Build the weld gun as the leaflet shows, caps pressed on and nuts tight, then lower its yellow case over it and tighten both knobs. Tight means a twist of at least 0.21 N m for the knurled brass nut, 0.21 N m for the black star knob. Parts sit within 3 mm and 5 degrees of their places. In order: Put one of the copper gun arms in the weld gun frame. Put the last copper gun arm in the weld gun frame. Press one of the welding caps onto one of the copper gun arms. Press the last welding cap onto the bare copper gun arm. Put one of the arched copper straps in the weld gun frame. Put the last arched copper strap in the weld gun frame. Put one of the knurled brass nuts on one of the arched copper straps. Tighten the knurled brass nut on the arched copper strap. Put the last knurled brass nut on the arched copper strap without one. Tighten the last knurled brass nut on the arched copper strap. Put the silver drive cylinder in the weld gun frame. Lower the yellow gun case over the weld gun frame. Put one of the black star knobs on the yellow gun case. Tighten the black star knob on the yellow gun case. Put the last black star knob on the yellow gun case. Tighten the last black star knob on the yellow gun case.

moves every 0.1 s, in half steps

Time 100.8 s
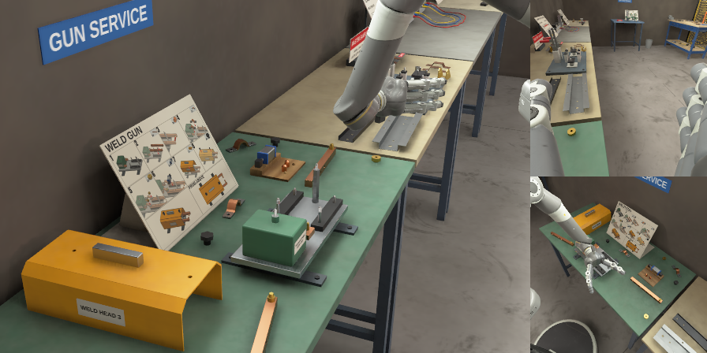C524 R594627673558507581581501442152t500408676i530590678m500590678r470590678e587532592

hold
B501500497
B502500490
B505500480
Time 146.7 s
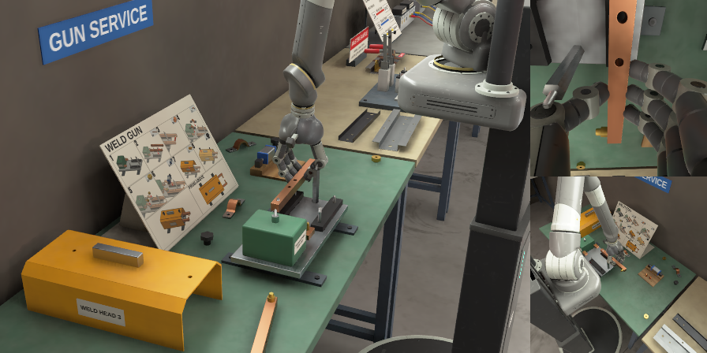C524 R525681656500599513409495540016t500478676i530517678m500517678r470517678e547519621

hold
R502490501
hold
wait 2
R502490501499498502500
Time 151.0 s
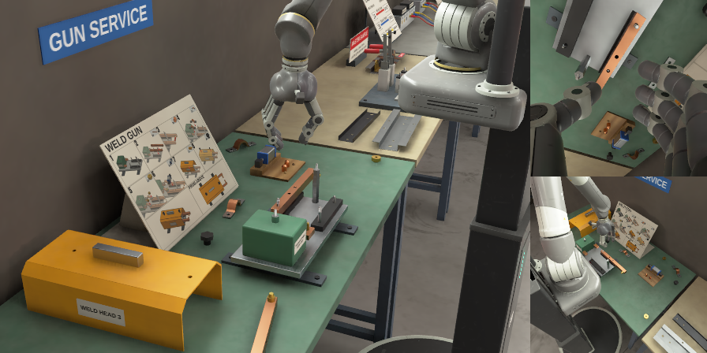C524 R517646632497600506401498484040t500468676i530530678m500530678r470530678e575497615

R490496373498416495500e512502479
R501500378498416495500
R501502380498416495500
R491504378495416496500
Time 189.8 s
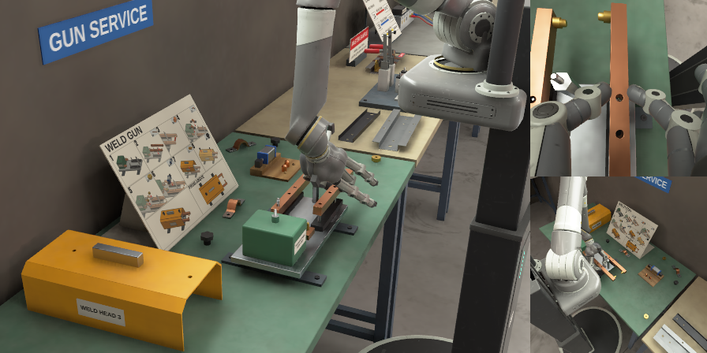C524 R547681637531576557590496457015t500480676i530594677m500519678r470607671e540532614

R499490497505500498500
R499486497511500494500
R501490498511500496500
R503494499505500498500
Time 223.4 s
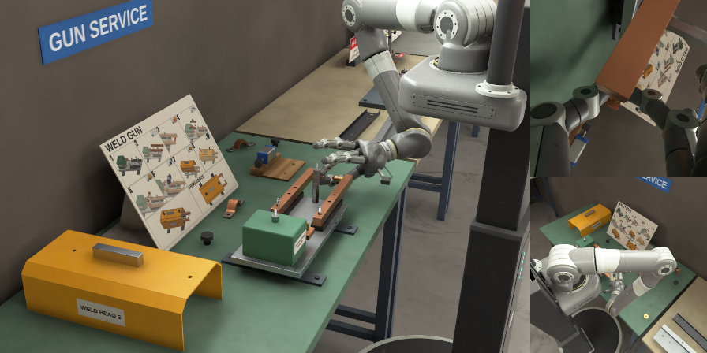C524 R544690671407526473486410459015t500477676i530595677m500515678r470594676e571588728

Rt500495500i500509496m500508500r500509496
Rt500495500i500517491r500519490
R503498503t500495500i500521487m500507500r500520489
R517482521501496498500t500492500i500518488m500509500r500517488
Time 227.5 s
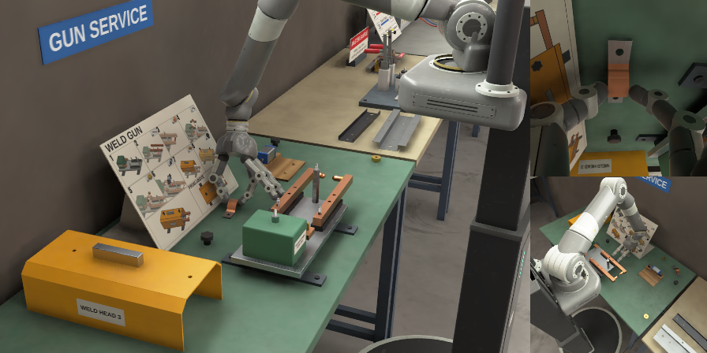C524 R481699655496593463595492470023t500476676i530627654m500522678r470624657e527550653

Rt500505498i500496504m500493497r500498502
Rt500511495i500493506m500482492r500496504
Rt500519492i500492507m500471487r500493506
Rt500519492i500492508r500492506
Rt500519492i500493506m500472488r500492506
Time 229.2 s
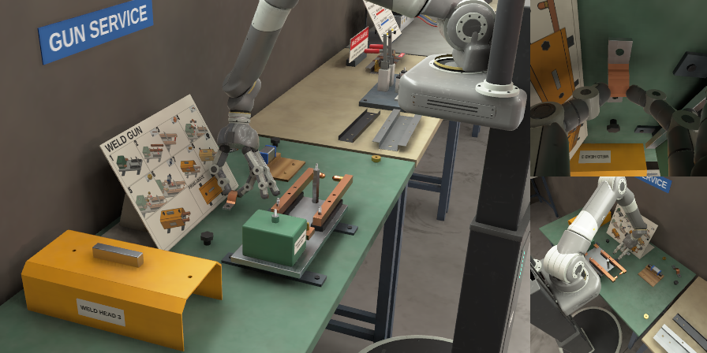C524 R481693655494593463595495470018t500478675i530607671m500519677r470594676e529544653

R507466494
R516432483
R535414461502502501500
R556416437501502498500
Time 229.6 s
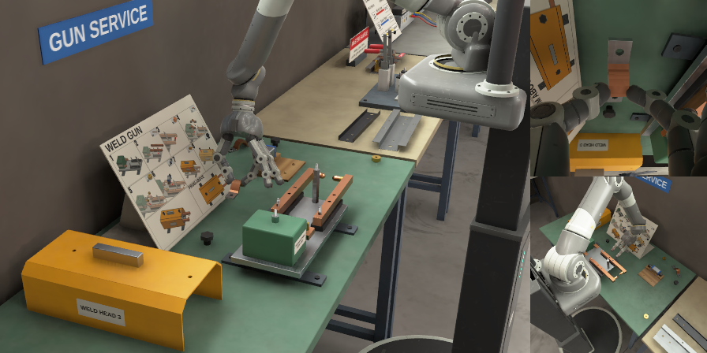C524 R485681651493593463595495470017t500478675i530607671m500519677r470594676e534532649

R569420423501502498500
R575428419499504497500
R577438414
R577450409499502497500
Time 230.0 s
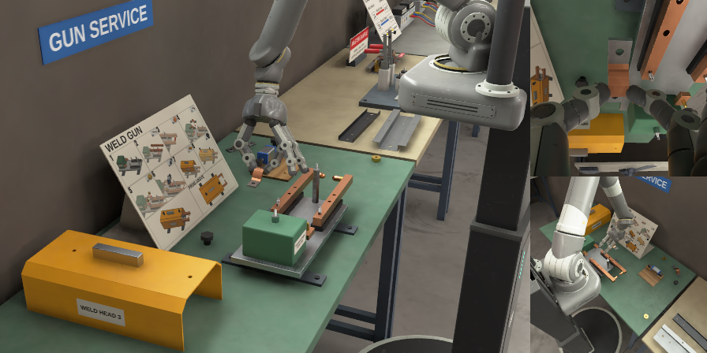C524 R499666636492593463594495467017t500478675i530607671m500519677r470594676e548513640

R567468398499504497500
R559484391497504497500
R571500404497502497500
R588514425497502497500
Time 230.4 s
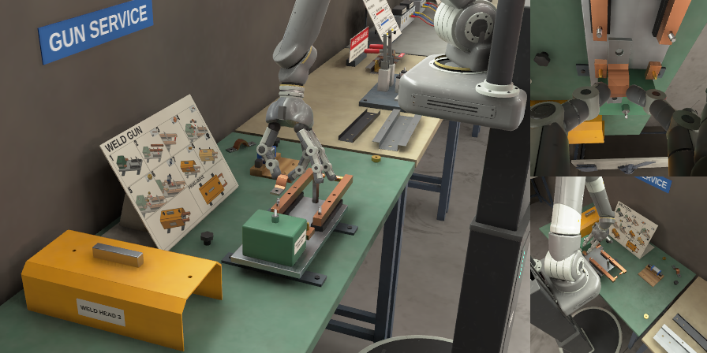C524 R516661611493593463593493464017t500478675i530607671m500519677r470594676e557505632

R588524445496502498500e502502490
R570534461496502498500
R540542478
R515542491
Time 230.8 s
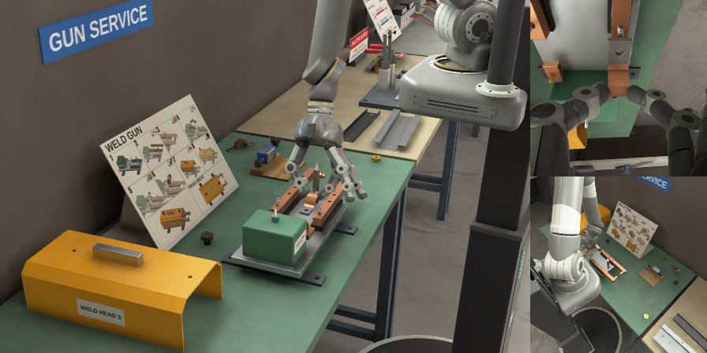C524 R531668602493592462592492463017t500478675i530607671m500519677r470594676e555508630

R504524500
R502508501t500513496m500485494
Rt500511497m500488496
Rt500494504i500517487m500509506r500530481
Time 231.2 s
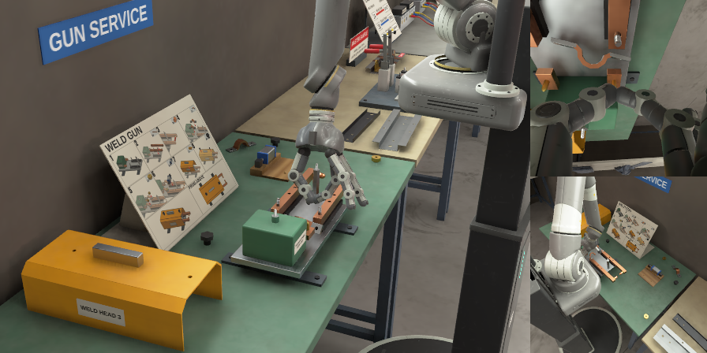C524 R532672601493592461593491463000t500487672i530607671m500505672r470594676e552510629

Ri500512491m500511506r500522487
hold
Ri500507494r500511491
Rr500508493
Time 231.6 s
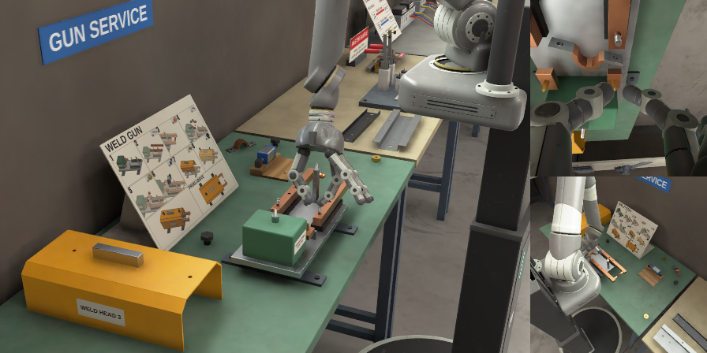C524 R532672601493592461593491463010t500482675i530620661m500515678r470617662e552510629

R500496500500502500500t500497500m500503500r500507495
R496478500500512496500r500503498
R491462500500526489500
R484474502500548480500
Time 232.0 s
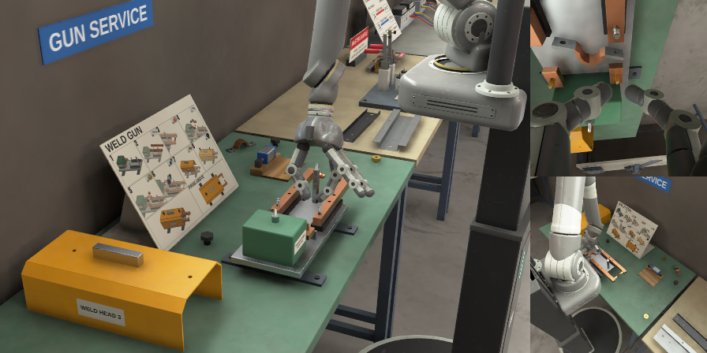C524 R531667601493592462588488454015t500480676i530624657m500518678r470625657e555507631

R477498503499566473500
R475510502498574471500
R479510504498578471500e489510504
R485508504498580471500e491508500
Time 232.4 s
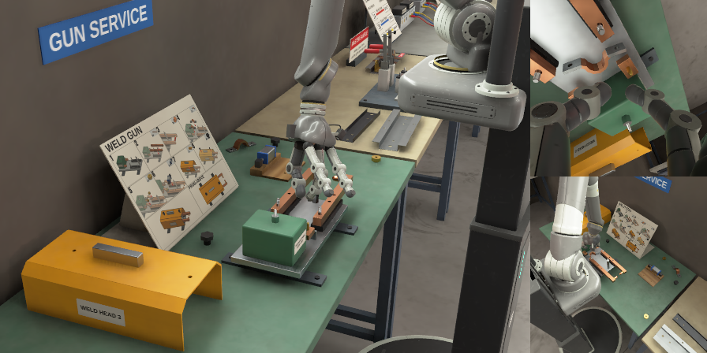C524 R526668602493593465546472416016t500479676i530625657m500518678r470625657e554507634

R485508504499578473500
R483510503499578473500
R485510504499576473500
R486508502498576475500
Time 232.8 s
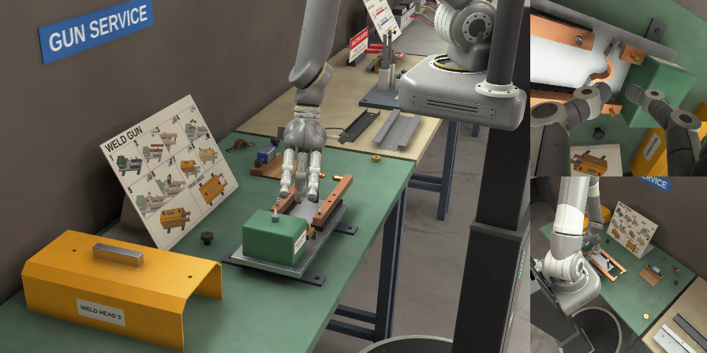C524 R522670603492595469484468407016t500479676i530625657m500518678r470625657e552509634

R488508503497576477500
R486508502497574477500
R485508504497576477500
R487510505497578477500e503508460
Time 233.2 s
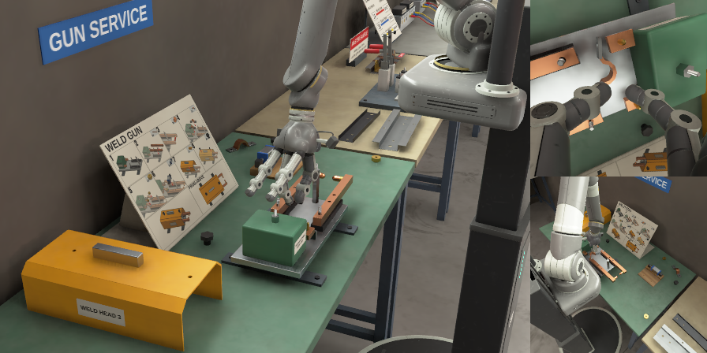C524 R519672604492595471430474434016t500479676i530625657m500518678r470625657e551511632

R491510505497580477500e504508456
R496508505499580478500e501506474
R500508509498582479500
R502514510497576481500
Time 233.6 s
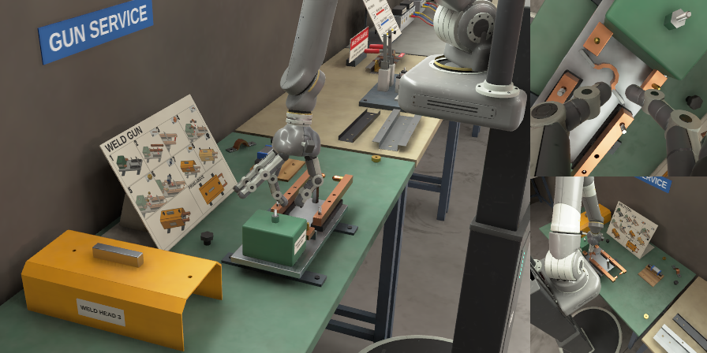C524 R518674605492596475401489489016t500479676i530625657m500518678r470625657e551513625

R498526505498564484500
R492536499499544488500
R493544495501522494500
R497536497
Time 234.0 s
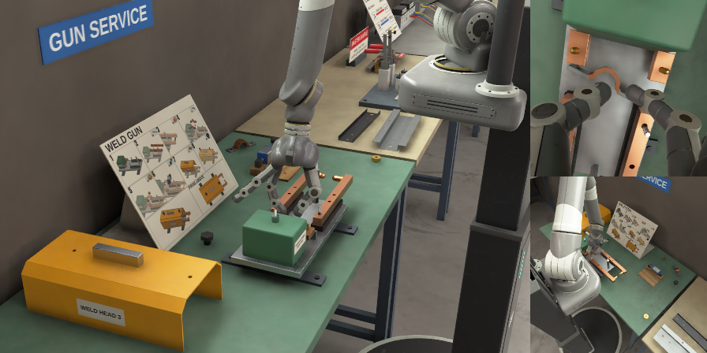C524 R517682605492597477403498524016t500479676i530625657m500518678r470625657e545519625

R500516500
R500502500
hold
hold
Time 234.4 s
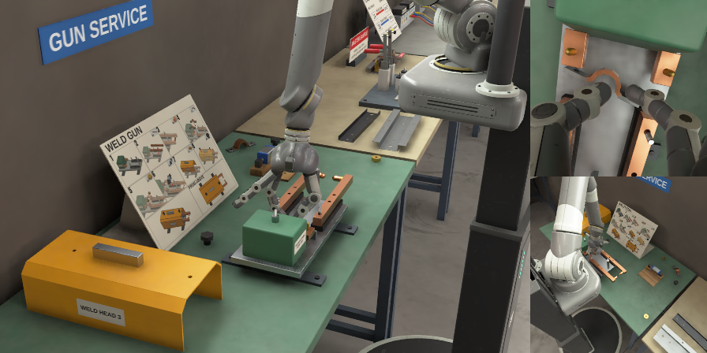C524 R517684605492597477403498524016t500479676i530625657m500518678r470625657e544521625

R498508499
R497516501497500501500
R497520501
R499522502
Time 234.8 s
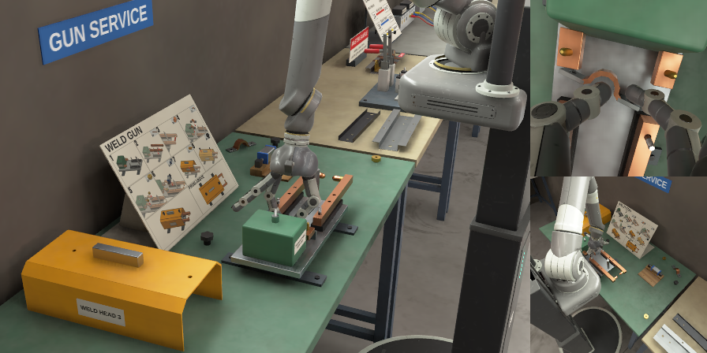C524 R517687605492597476403498524016t500479676i530625657m500518678r470625657e542524625

R502520501
R500514500
R500508500
hold
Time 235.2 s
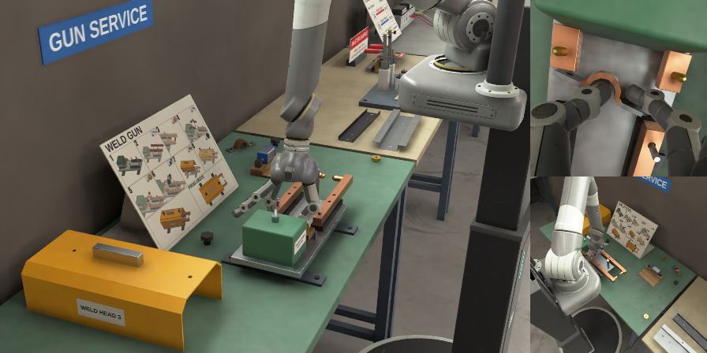C524 R517691605492597476403498524016t500479676i530625657m500518678r470625657e540527623

hold
Rt500503500m500496500
Rt500504500m500495500
Rm500495500
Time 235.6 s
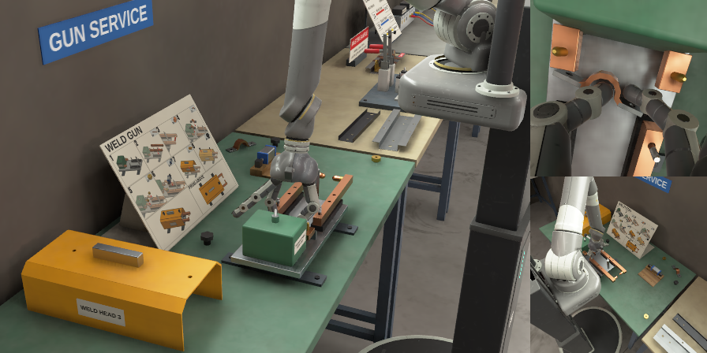C524 R517691605492597476403498524010t500482675i530625657m500515678r470625657e540527623

Rt500504500m500495500
Rt500504500m500495500
Rt500504500m500495500
Rt500499500m500498500
Rt500505498i500499501m500490496r500498501
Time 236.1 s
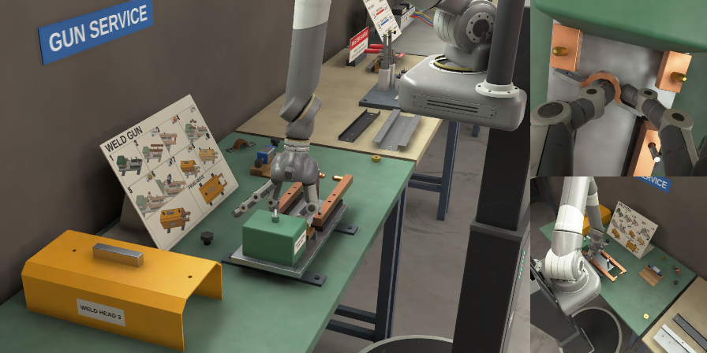C524 R517691605492597476403498524004t500484676i530625657m500511679r470625657e540527623

Rt500512495i500495504m500481490r500495505
Rt500517492i500491508m500475486r500492506
Rr500492506
Rt500516493i500492506m500476488r500492506
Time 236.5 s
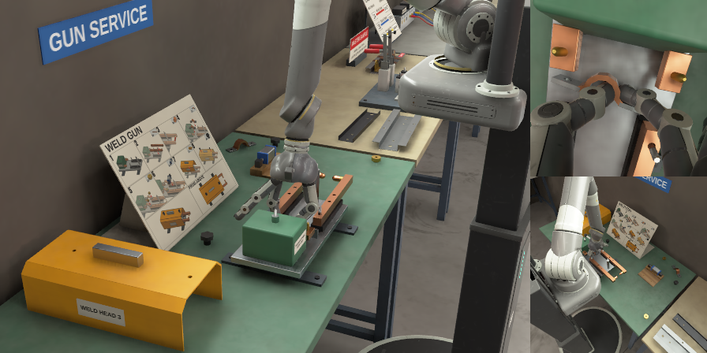C524 R517691605492597476403498524000t500486675i530617663m500509677r470617663e540527623

Ri500492506r500492506
Ri500492506r500492505
Ri500492505r500492505
Ri500496503m500476487r500492505
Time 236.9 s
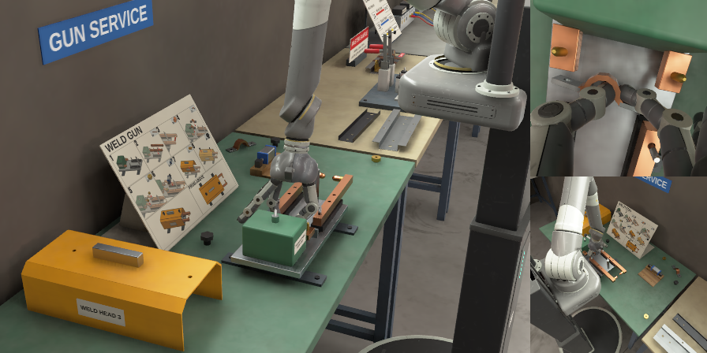C524 R517691605492597476403498524000t500486675i530608670m500509678r470608669e540527623

Rr500492505
Ri500498501r500492505
R502498501i500501500r500493503
hold
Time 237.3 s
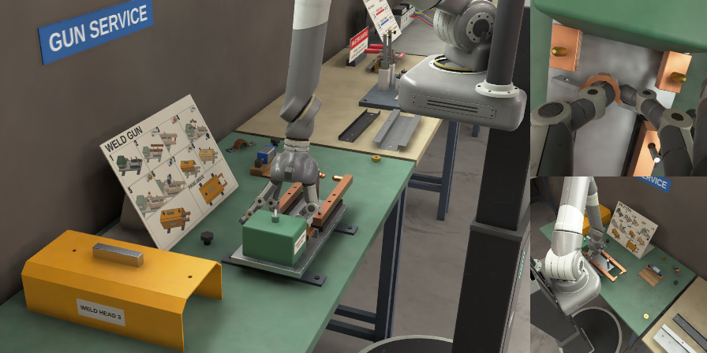C524 R517691605492597476403498524000t500486675i530603673m500509677r470599675e540527623

hold
R500492500r500498501e504492500
R501484503e508486506
R501474503e512478512
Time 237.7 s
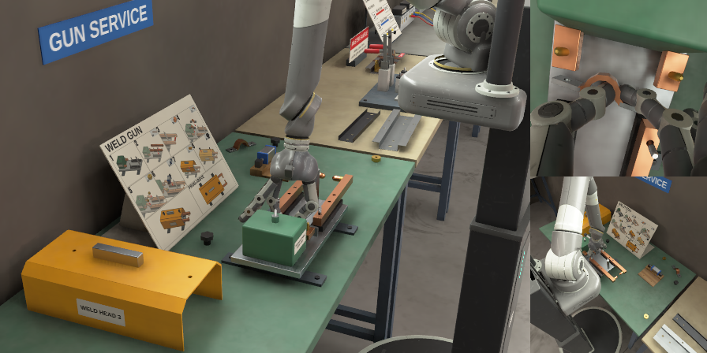C524 R517689605492597476403498524000t500486675i530607671m500509677r470595676e541525623

R502468501
R502460501
R504460502
R501474503
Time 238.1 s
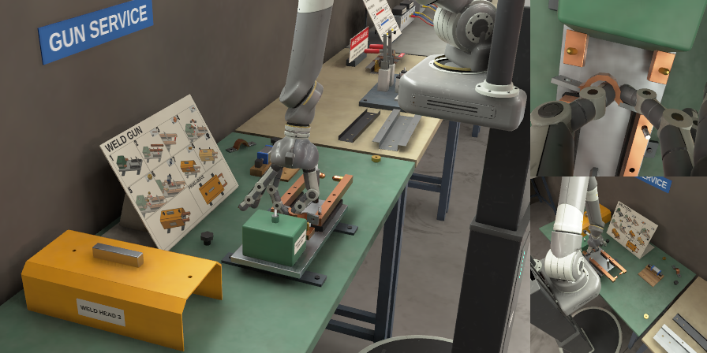C524 R517682605491597476403497524000t500486675i530607671m500509677r470595676e546518626

hold
hold
hold
hold
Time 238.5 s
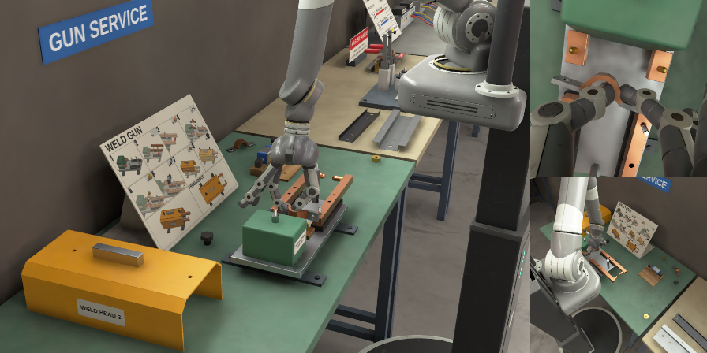C524 R517680606492597476403498524000t500486675i530607671m500509677r470595676e546517627

hold
R505476504
R506456516
R498460543497502501500
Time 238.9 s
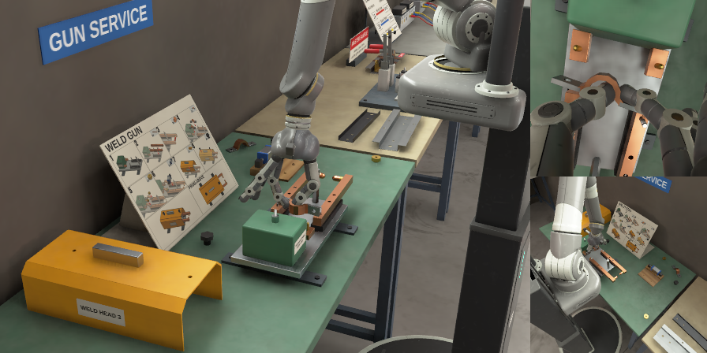C524 R517675607491597476403497524000t500486675i530607671m500509677r470595676e550513627

R489478569495506502500
R463488584490508502500
R445490589489510504500
R448490593489510506500
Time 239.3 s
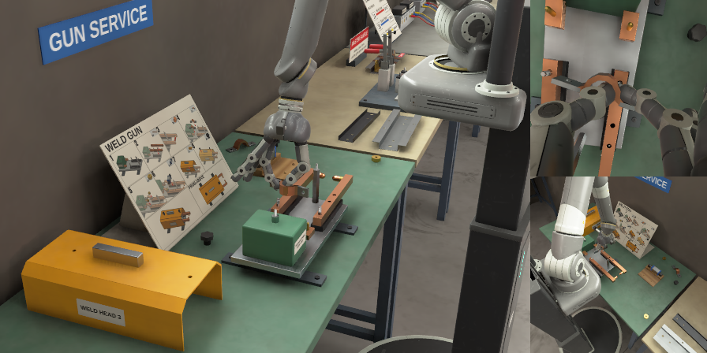C524 R512672622488595472404497529000t500486675i530607671m500509677r470595676e549512639

R459490598488512508500
R474492604488514508500
R485492607487514510500
R498494608487514510500
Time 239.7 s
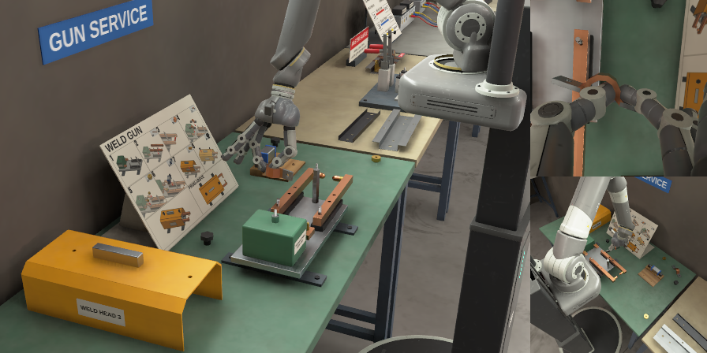C524 R503670647479591464408494539000t500486675i530607671m500509677r470595676e548514656

R509494609487514510500
R519494607486514511500
R526494605488516512500
R538494602488516512500
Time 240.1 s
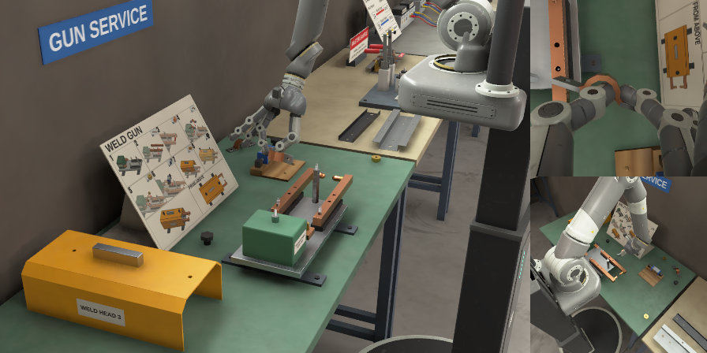C524 R506669667469586459413491549000t500486675i530607671m500509677r470595676e551516675

R549494596488516512500e528516580
R558496591487516514500
R568496585487516514500
R577496578486518516500
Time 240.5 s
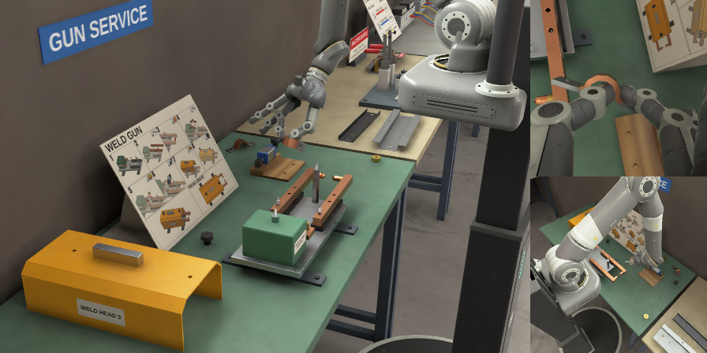C524 R517667688455578456421488560000t500486675i530607671m500509677r470595676e559520693

R586496568487520519500
R592496558488522521500
R596494549488522523500
R605496535487526525500e586542588
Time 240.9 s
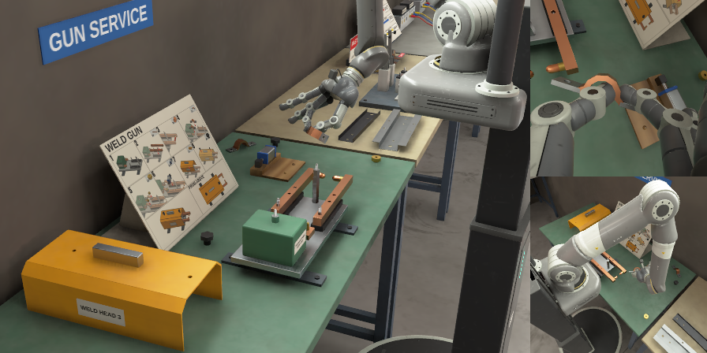C524 R539666704435564459435482574000t500486675i530607671m500509677r470595676e575525713

R605498516488528527500
R590504470491526526500
R568512430493522525500
R545526417494520524500
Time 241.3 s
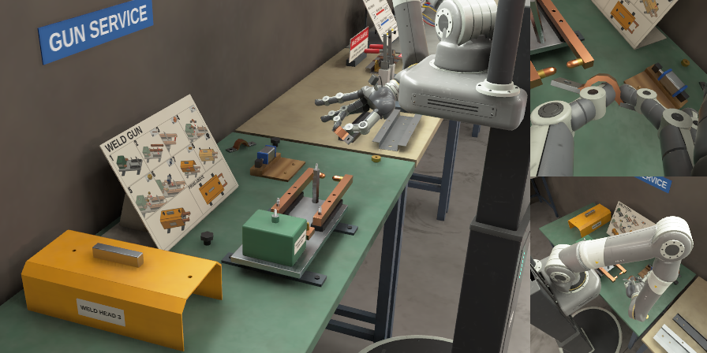C524 R558666699417546470456476586000t500486675i530607671m500509677r470595676e595538730

R533540425495522522500
R523560447496520520500e595642553
R515584476497514516500e585646535
R507594494498508510500
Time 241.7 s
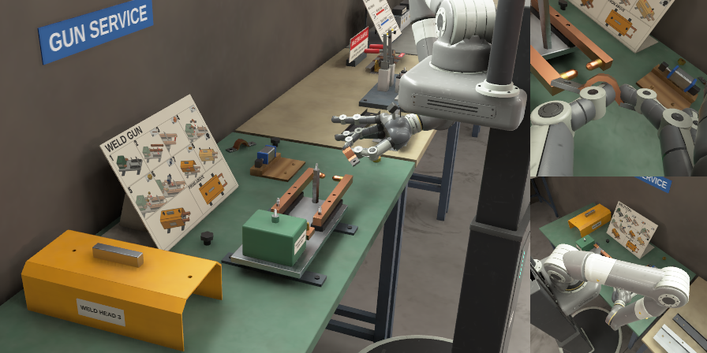C524 R563680688407532482473473592000t500486675i530607671m500509677r470595676e614569742

R500590500499502502500
R500578500
R503560499
R503538499
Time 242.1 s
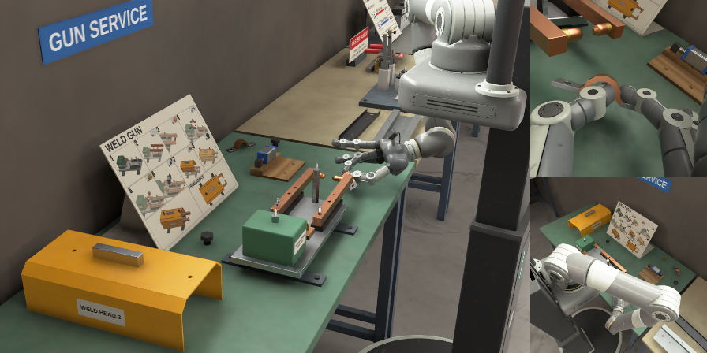C524 R563697688406530483474473593000t500486675i530607671m500509677r470595676e617587742

R500516500
hold
hold
hold
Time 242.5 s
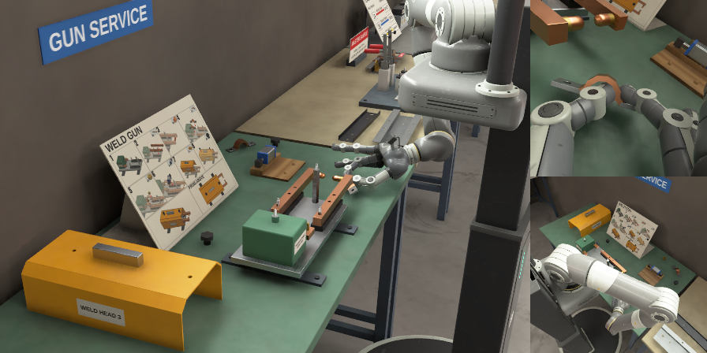C524 R563699688406531483474473593000t500486675i530607671m500509677r470595676e617589742

R500504500498502499500
R498510499496504498500
R498512499496504498500
R498510499
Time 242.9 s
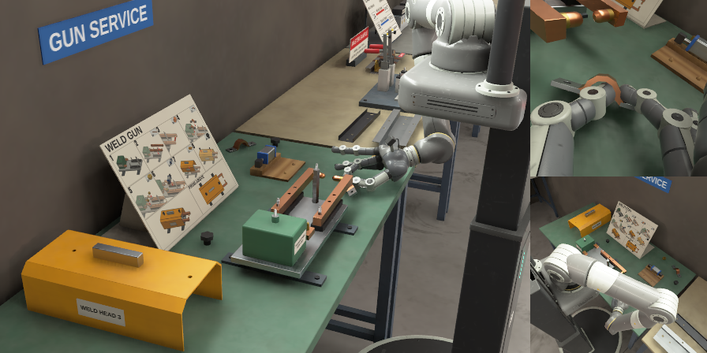C524 R563701688406531484476475594000t500486675i530607671m500509677r470595676e617591741

R500508500498502499500
R500506500
R500504500
hold
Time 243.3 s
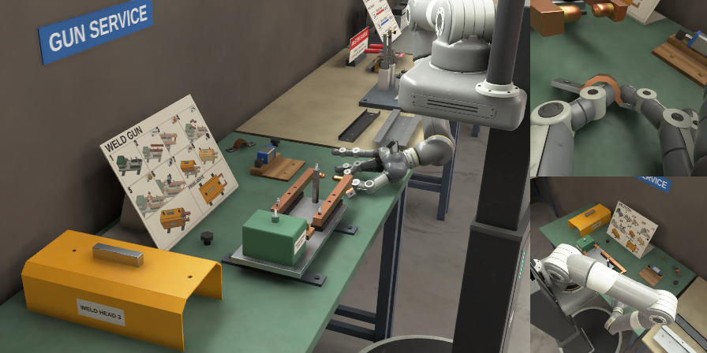C524 R563703688406531485477476594000t500486675i530607671m500509677r470595676e618592741

hold
hold
Rt500508497m500488495
Rt500501500i500501500m500499500
Rt500498500m500501500
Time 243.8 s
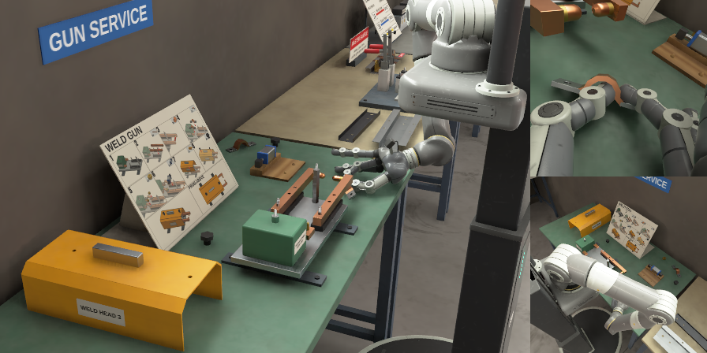C524 R563703688406531485477476594002t500485675i530607671m500510678r470595676e618592741

Rt500497500m500502500
Rt500497499m500502499
Ri500499501m500502499
Ri500500501
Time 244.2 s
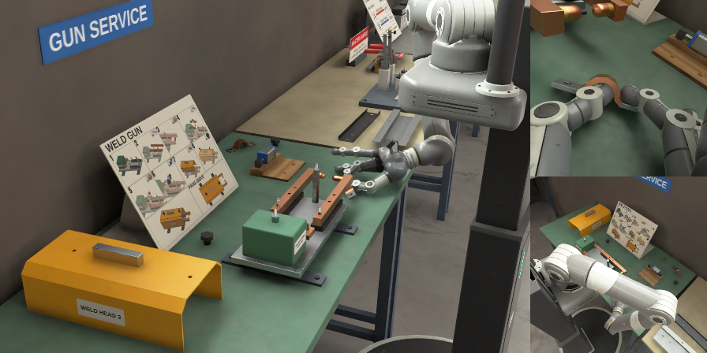C524 R563702688406531485477476594006t500482675i530608670m500512678r470595676e618592741

Rt500498500i500499501
hold
hold
hold
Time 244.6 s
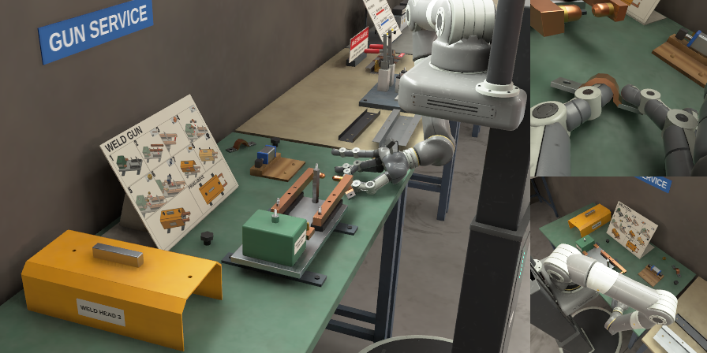C524 R563703688406531485477476594009t500481675i530607671m500513677r470595676e618592741

hold
R506500501
R515500500
R523498502
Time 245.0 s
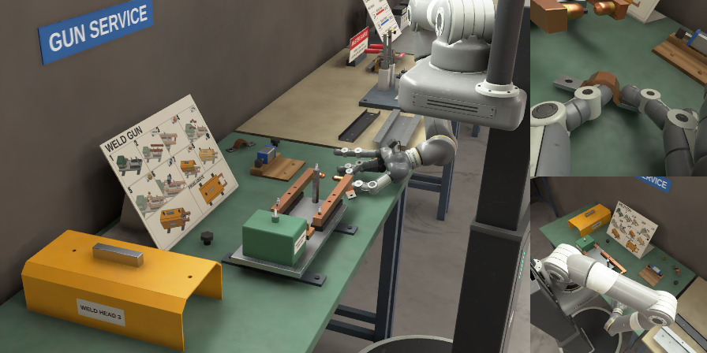C524 R565703688406531485477476594009t500480675i530607671m500513677r470595676e619592741

R527498503t500501500
R529496504
R527496503
R516496503i500503498m500502500r500504498
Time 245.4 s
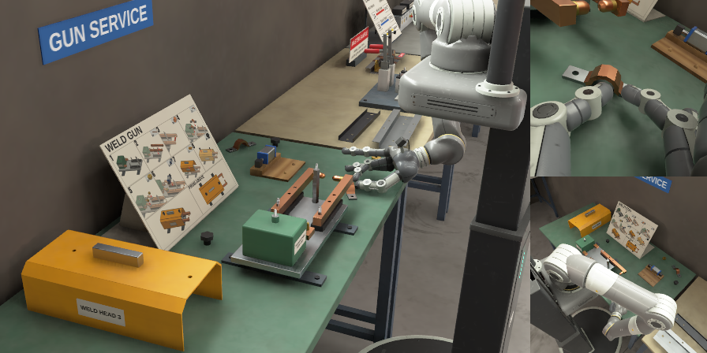C524 R571702689406531485477476594009t500481675i530607671m500513677r470595676e622592741

Rt500501501i500508494m500503501r500516491
R500500500i500511492r500520489
Rt500500501i500508494r500520488
Ri500513489m500501500r500515489
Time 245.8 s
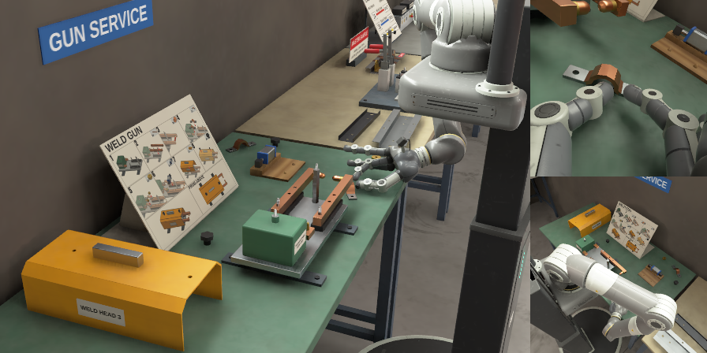C524 R571702689406531485477476594011t500482676i530615665m500516678r470616664e623591741

Rr500509492
R502486501504496502500t500492500m500508500r500506494e488490501
R504458500511490505500t500486500i500504497m500514500
R500444496525478509500r500503498
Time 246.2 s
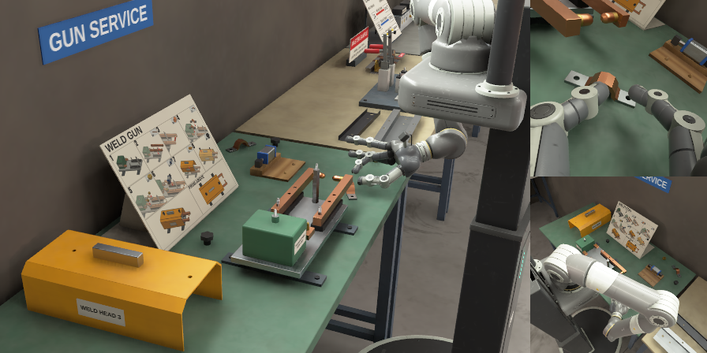C524 R572697689406530483474472592022t500476676i530624658m500522678r470623658e621588742

R488450488541462516500
R478460481551450523500
R476466481556446527500
R479470482555448529500
